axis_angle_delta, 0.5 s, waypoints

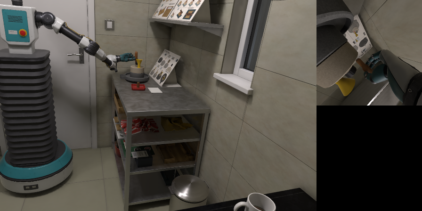R 183 -847 1034, -57 -79 24, 80 -60 -7, 19, tips 16 32 124, 24 66 125, 5 65 125, -10 43 55, -22 42 51. Base. Camera -1827 -476 1390, 89 -28 -36, -27 -96 8

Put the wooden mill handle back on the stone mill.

position: 0.0 -0.1 -0.3; rotation: 1.00 -0.08 -0.03 0.4; gripper: 0.3; thumb: 0.2 1.8 -0.6; index: -0.1 -1.0 -0.3; middle: 0.0 -0.8 -0.3; ring: 0.0 0.0 0.0; little: 0.0 0.0 0.0
base: 0.0 0.0 0.1
